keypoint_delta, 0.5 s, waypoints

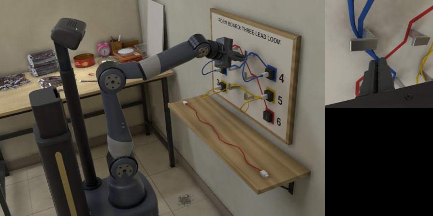R 267 511 1386, 77 44 46, -16 84 -53, 3. Base. Camera 844, -4 45 89, 100 9 0

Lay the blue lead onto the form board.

R449523539516499473511494485 B500500500
